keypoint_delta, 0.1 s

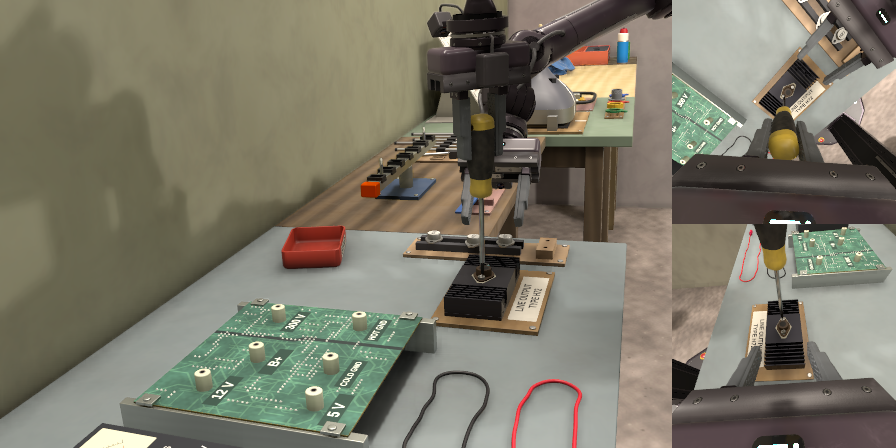R 192 307 968, -27 61 -74, -94 0 34, 60. L 160 191 876, 0 100 0, 96 0 29, 31. Base. Camera 397, -2 30 95, 100 8 0

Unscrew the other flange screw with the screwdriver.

R500500500 L500500501471500480528499518 B500500500
